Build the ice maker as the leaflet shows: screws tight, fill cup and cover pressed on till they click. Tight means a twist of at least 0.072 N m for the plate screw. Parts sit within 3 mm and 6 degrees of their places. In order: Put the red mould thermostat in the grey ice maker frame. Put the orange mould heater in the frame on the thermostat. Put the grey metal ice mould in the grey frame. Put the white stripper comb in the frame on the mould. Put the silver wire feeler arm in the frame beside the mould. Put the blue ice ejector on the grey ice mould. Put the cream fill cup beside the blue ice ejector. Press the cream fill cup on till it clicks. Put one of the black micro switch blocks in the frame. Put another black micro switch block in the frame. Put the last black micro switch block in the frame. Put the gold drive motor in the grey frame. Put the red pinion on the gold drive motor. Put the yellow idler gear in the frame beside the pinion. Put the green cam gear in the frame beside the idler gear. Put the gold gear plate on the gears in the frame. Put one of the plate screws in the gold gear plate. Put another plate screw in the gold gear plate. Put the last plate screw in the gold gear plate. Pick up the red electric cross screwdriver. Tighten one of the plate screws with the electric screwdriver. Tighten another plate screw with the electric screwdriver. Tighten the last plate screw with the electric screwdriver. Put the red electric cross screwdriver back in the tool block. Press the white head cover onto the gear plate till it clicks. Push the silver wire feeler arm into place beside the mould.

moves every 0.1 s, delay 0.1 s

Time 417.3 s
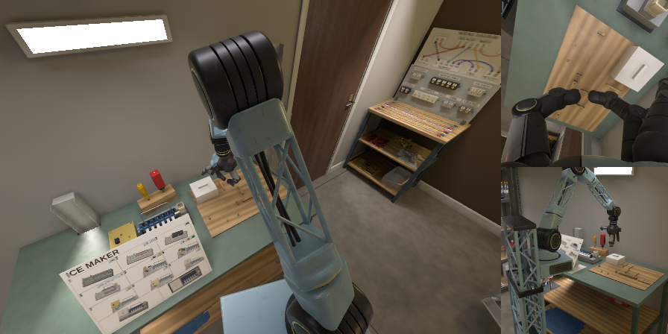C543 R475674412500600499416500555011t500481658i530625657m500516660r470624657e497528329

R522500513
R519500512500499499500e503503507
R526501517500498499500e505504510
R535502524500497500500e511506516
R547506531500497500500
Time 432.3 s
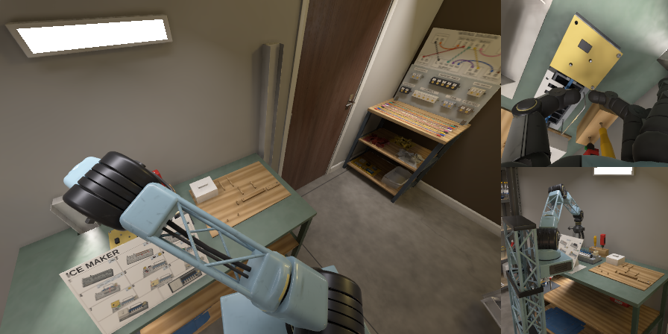C543 R360697369499600499410500544011t500482658i530624657m500516661r470625657e439568308

R568500519500499499500e527468511
R568499518500499499500e527471512
R568500518500498499500e528474513
R567500519e528477514
R567500520500498499500e528479516
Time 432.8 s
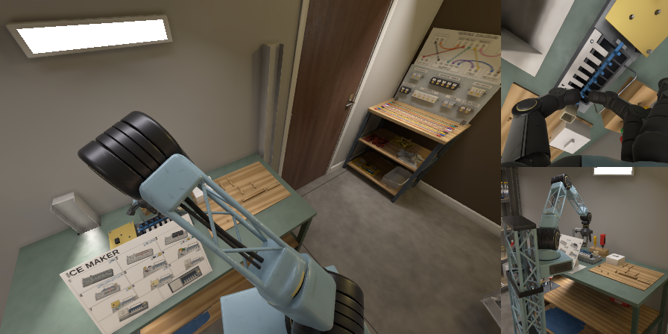C543 R394697378499600500409500541011t500482658i530624657m500516661r470625657e453551313

R566500522e528481517
R566500523499498499500e528484519
R565500524
R565500525500498499500
R564499526
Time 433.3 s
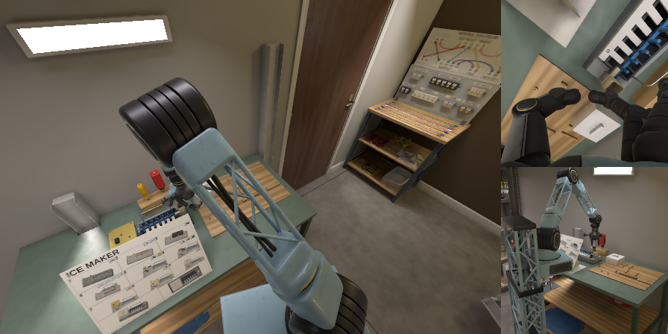C543 R431697390500600499407500538011t500482658i530624657m500516661r470625657e471540325

R564500528500498500500
R563500530e529494522
R563500531500498500500
R560500531
R558500531500498499500
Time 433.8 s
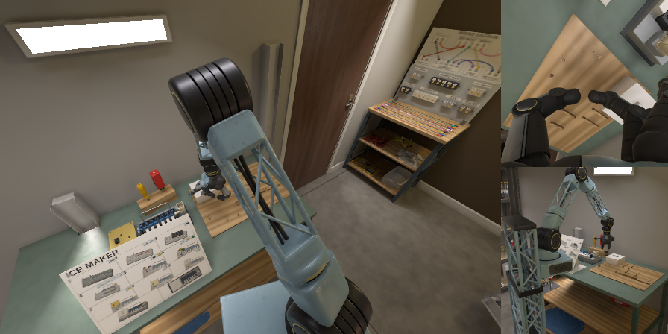C543 R463697405499600499406500535011t500482658i530624657m500516661r470625657e487537337

R551500529
R541500524
R528500517
R520500513
R519500513500499500500e506503507
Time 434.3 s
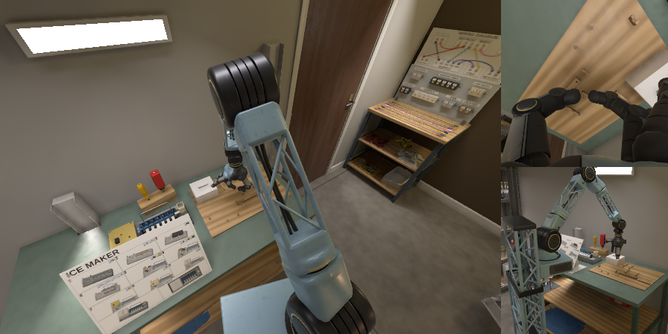C543 R483697416500600499406500533011t500482658i530624657m500516661r470625657e496538344

R524500515
R535501521500499500500
R544502528500499500500
R552504534
R556506536501498500500
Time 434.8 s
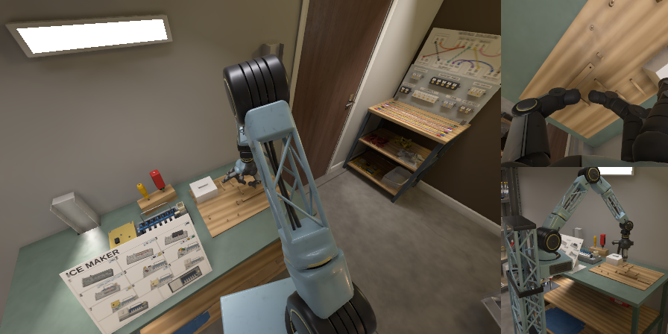C543 R498697426500600499405500532011t500482658i530624657m500516661r470625657e503540351

R558509537
R558512537e527520528
R555518535500499499500
R550523533
R542528527
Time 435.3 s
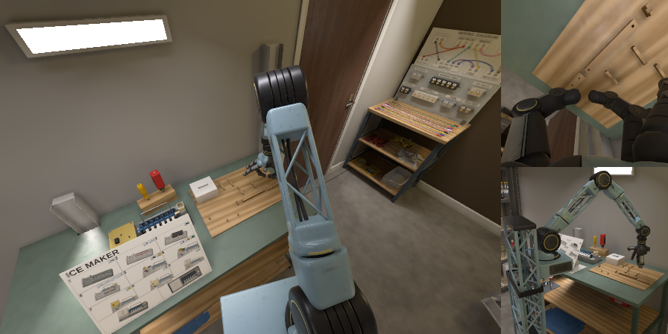C543 R526703444500600499404500530011t500482658i530624657m500516661r470625657e518549365

R533530520501499500500
R521530512
R511528507
R505523503
R502517501
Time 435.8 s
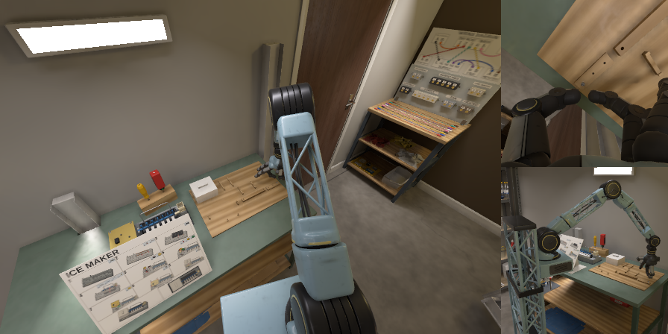C543 R541717453500600499404500528011t500482658i530624657m500516661r470625657e527563377

R500510500
R499506499
hold
hold
R500500500
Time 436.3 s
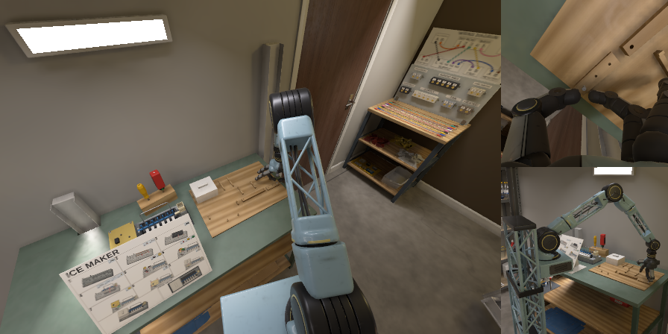C543 R541723453500600499404500528011t500482658i530624657m500516661r470625657e528566379

hold
hold
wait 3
R500504499
R500508498500501501500
R500509498
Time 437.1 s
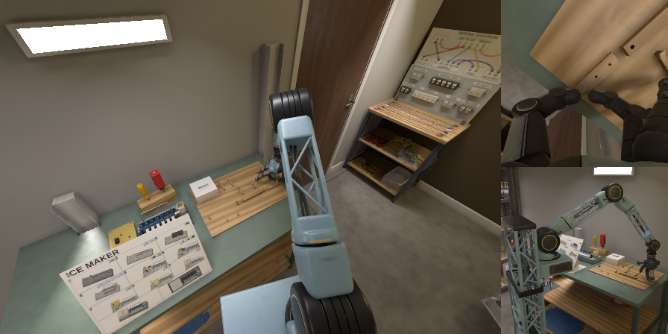C543 R541724453500600499404500528011t500482658i530624657m500516661r470625657e528566379

R500506499
hold
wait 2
Rt500502500m500498500
Rt500505500m500494500
hold
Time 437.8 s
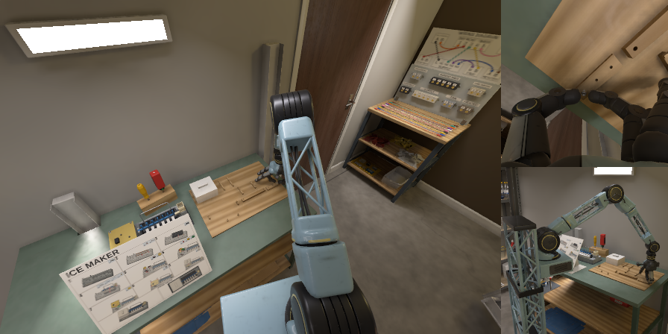C543 R541726453499600499404500529011t500482658i530624657m500516661r470625657e529568380

Rt500505500m500494500
Rt500504500m500494500
Rt500499499m500499499
Rt500501498i500498502m500496497r500498502
Ri500496504m500496496r500493506
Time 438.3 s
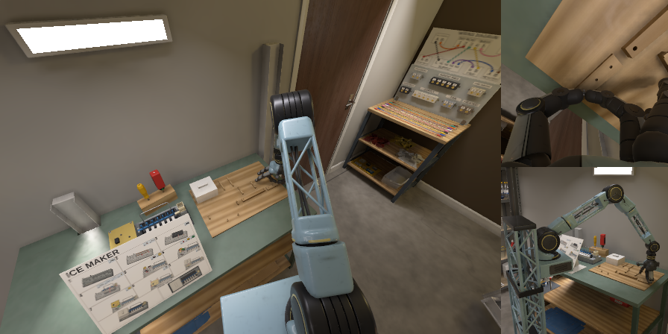C543 R541726453499600499404500529001t500486659i530624657m500510661r470625657e529568380

Rt500503498i500494505
Ri500492506m500496498r500492506
Ri500492506r500492506
Ri500492506r500492506
Ri500494505r500492505
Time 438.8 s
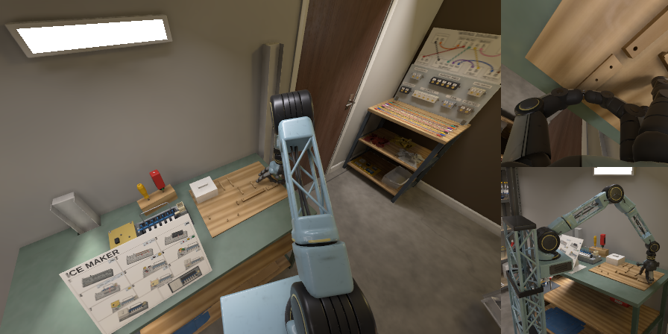C543 R541726453499600499404500529001t500485658i530616663m500510660r470615664e529568380

Ri500493505r500494504
R500496500i500493504r500496503
R500488500i500496502r500497502e496493495
R500475500i500497501e495485490
R500462500r500499500
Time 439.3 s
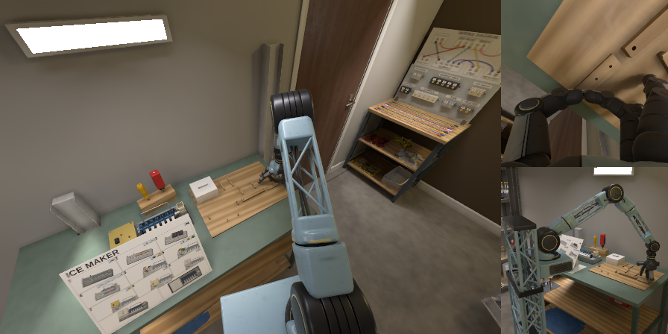C543 R541723453499600499404500529001t500485658i530606670m500510660r470606671e527565378

R494453497
R484448490
R468454481
R453465473
R443479467e467475471
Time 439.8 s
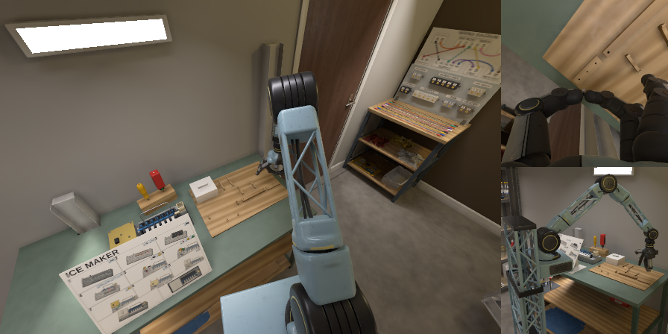C543 R533700448499600500404499529001t500485658i530605671m500510660r470606670e522548365

R439490465e464481473
R438496464e465486475
R439499464e467489476
R438499464
R438500464
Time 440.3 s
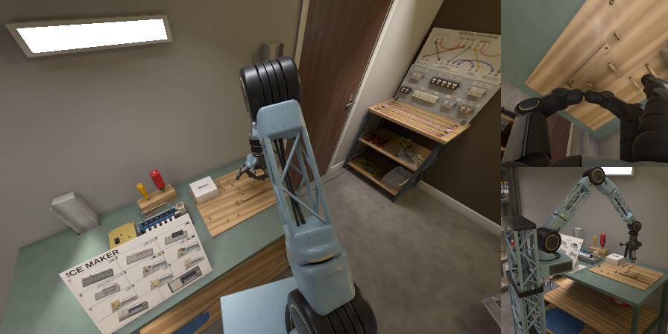C543 R506696432500600500404500529001t500485658i530605671m500510660r470606670e508541354

R438500464
R439500464
R439500463e468496475
R438500464
R438500464
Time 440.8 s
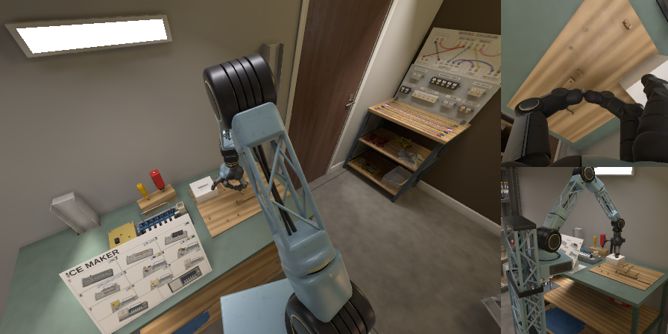C543 R474696414500600500404500529001t500485658i530605671m500510660r470606670e492538341

R439500464
R439499464
R438499464e470503473
R438500464500499501500e469505473
R439500464e470506473
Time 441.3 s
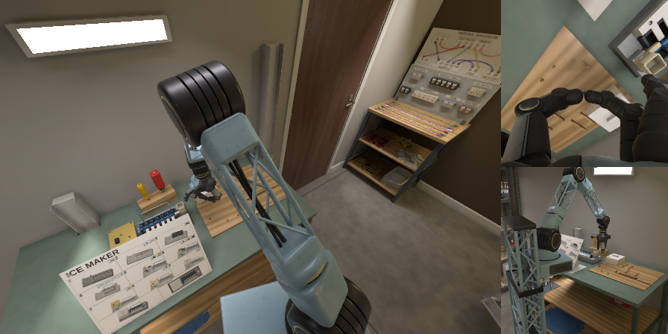C543 R443696396500600500404500529001t500485658i530605671m500510660r470606670e477538328

R439499464e473508475
R439499464e473509475
R439500464e473511476
R439500464e473513476
R439500464e474514477
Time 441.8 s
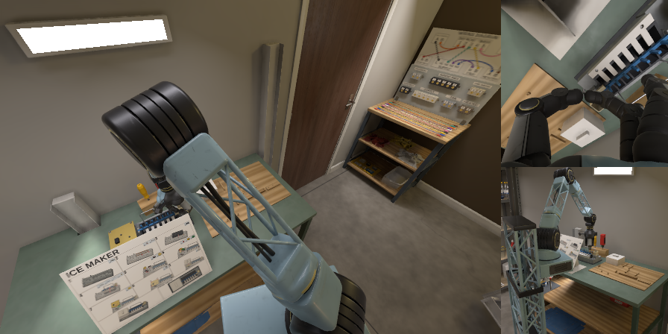C543 R412696377500600500404500528001t500485658i530605671m500510660r470606670e462543315

R439499464e474516477
R439499464e475518478
R439500463e475520478
R439500464
R440500464
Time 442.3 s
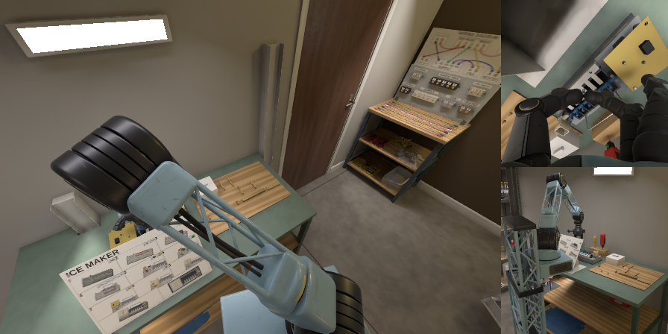C543 R381695359500600500404500528001t500485658i530605671m500510660r470606670e449551303

R444503467
R451505471
R461509477
R470513483
R481516489
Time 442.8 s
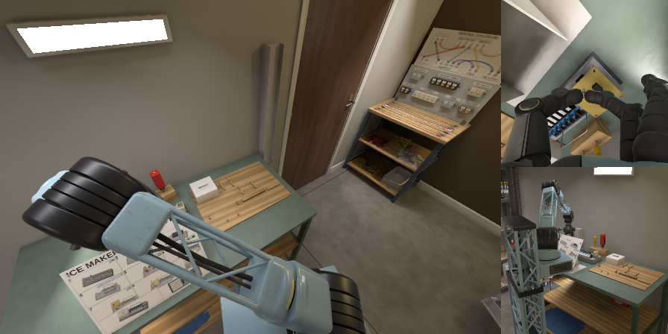C543 R354697344500600500404500528001t500485658i530605671m500510660r470606670e438564295

R490516495
R497512499
R500508500
R500504500
R501501500500500500500
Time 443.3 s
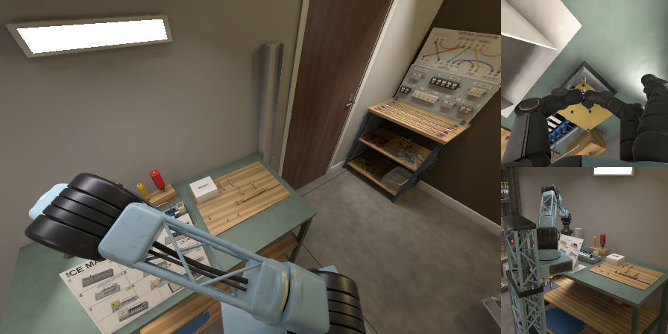C543 R348704340500600500404500528001t500485658i530605671m500510660r470606670e434570295

R501500500
hold
Rm500497499r500499501
hold
hold
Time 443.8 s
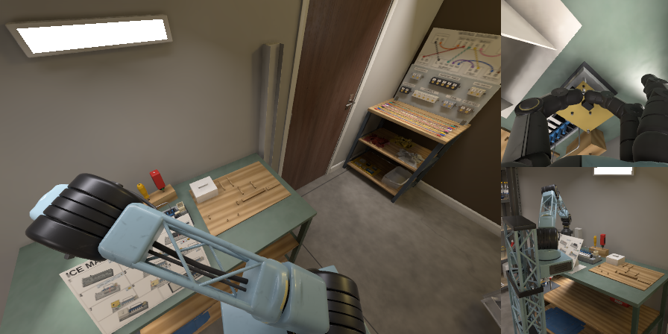C543 R349705340500600500404500528001t500485658i530605671m500510660r470606670e434571295

hold
hold
R500501500
R501503500
R501504500
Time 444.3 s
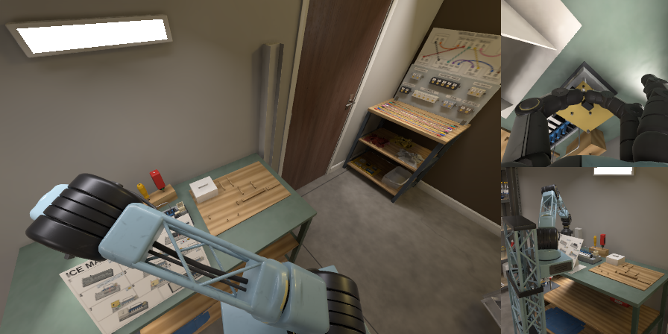C543 R348705340500600500404500528001t500486658i530605671m500510661r470605671e433571295

R501504500
R501503499
R501504499
R501504500
R501505500e497504497
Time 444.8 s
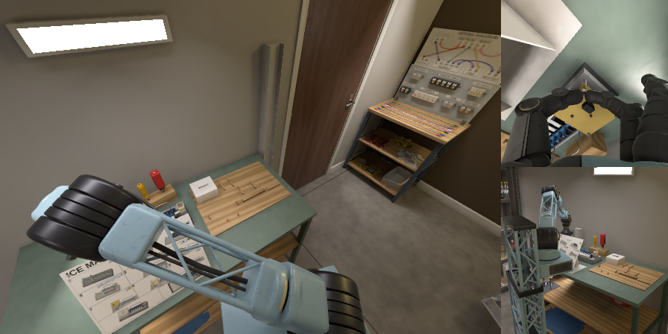C543 R349707340500600500404500528001t500486658i530605671m500510661r470605671e433572295

R500504500
R500505499
R501499501
hold
hold
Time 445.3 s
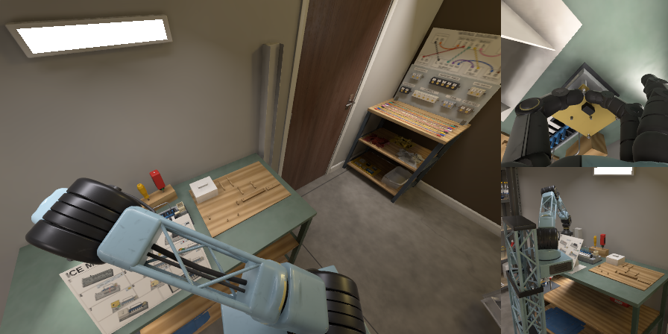C543 R349708340499600500404500528001t500486657i530605671m500511661r470605671e432573294

hold
hold
hold
R500497500
R500494500
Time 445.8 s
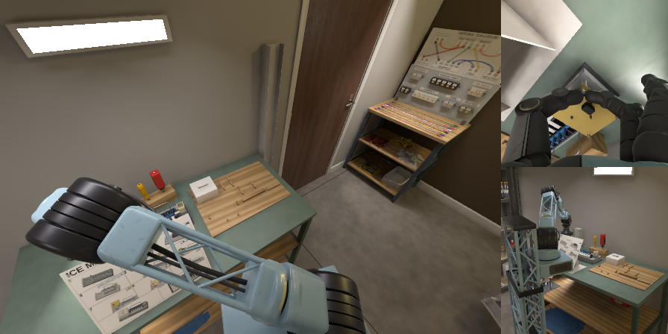C543 R349708340500600500404500528001t500486657i530605671m500511661r470605671e432573294

R500494500
R501496500
R500498500m500495498
hold
hold
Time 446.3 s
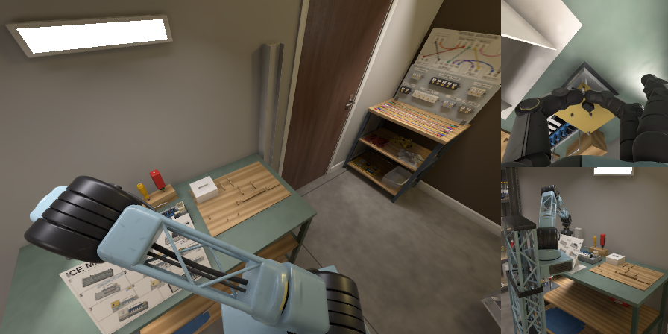C543 R349706340500600500404500528001t500486657i530605671m500510661r470605671e433571294

hold
R501500499502500501500
R501500499504501503500
R500501498505501504500
R500501499
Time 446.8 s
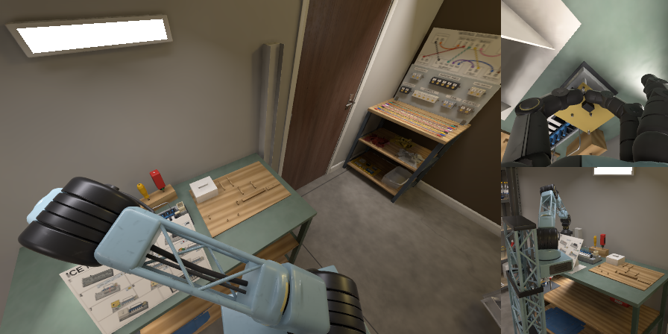C543 R349706340497600503404496529001t500486657i530605671m500510661r470605671e433570293

R501502500
R500501502
hold
R499500500
R499501498
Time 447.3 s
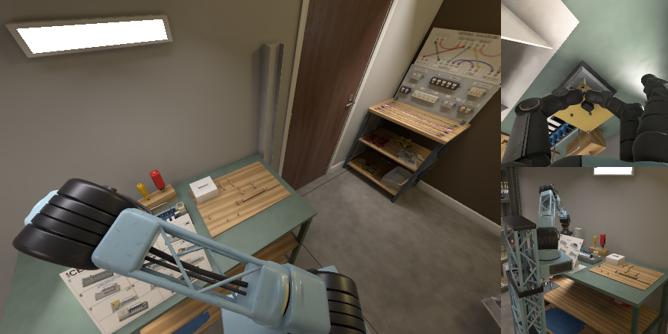C543 R349707340496600505404495529001t500486657i530605671m500510661r470605671e433570291

R500501498
R502500499
hold
R502500501
hold
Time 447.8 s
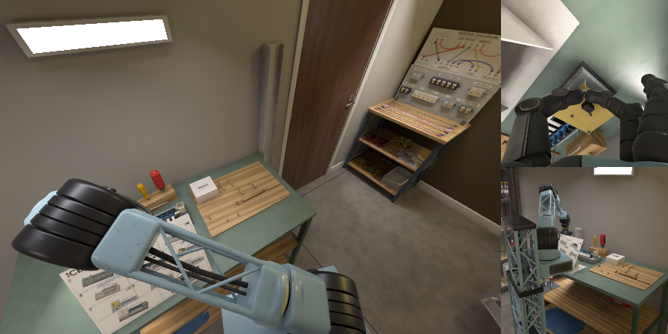C543 R349707340496600505404494529001t500486657i530605671m500510661r470605671e433569291

R500501501
R499502500
R500504500
R500505500
R501499500
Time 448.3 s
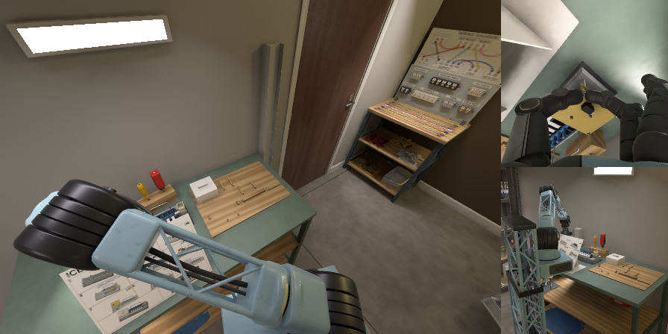C543 R348708340496600505404494529001t500486657i530605671m500510661r470605671e433570291

R501499500m500495497
hold
Rt500502499
hold
hold
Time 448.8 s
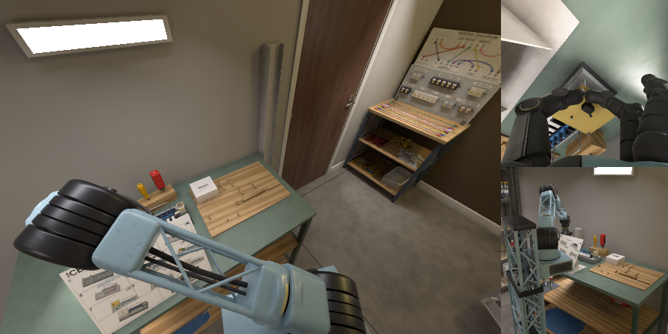C543 R349708340496600505404495529001t500486657i530605671m500510661r470605671e433570291

R500497500
R500494500
R500493500
R501495500
hold
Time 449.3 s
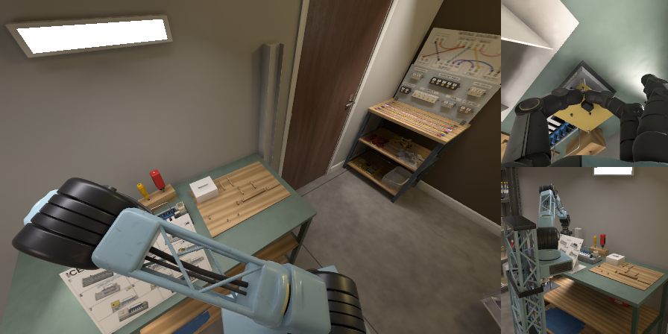C543 R349706340496600505404494529001t500486658i530605671m500510661r470605671e434569291

R500499500
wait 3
R501502500500499501500
R501503500
R501504501
R500503501499500500500
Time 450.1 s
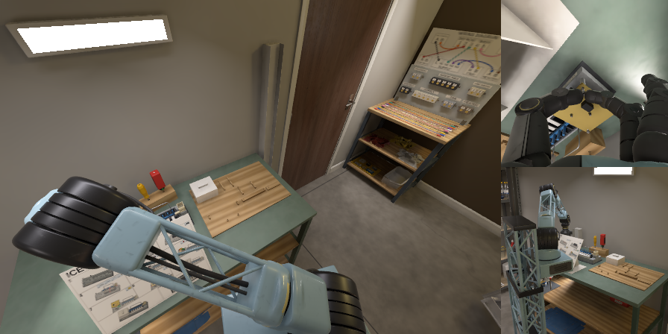C543 R349707340495600505404494528001t500486658i530605671m500510661r470605671e434569291

R501502500
hold
R501500499
hold
R501501500
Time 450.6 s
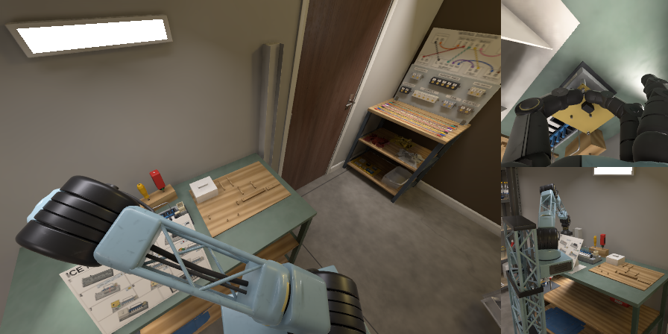C543 R349708340495600504404494528001t500486658i530605671m500510661r470605671e434569292

R501500500
hold
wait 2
R500501500
R500503500
R501505500
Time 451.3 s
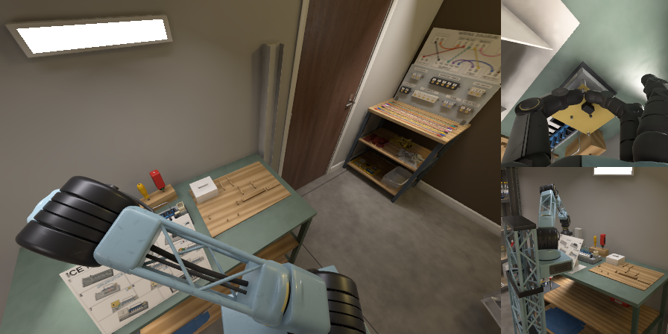C543 R349708340495600504404494528001t500486658i530605671m500510661r470605671e434569292

R500500500
hold
R500500500
hold
hold
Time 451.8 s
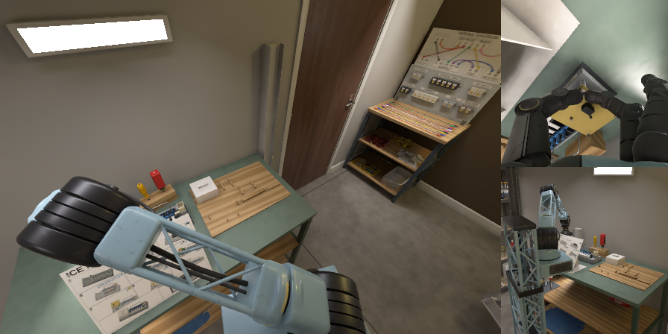C543 R349709340495600504404494528001t500486658i530605671m500510660r470605671e434570292

Rm500496499
hold
R501497500
R501494500
R501493500
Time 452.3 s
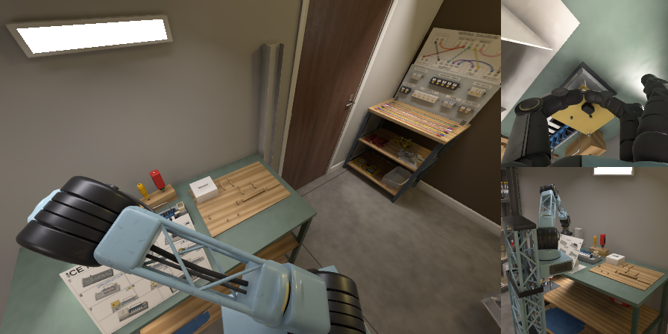C543 R349708340495600504404494528001t500486658i530605671m500510661r470605671e434569292

R500495500
R500497500
hold
hold
hold
R500501501
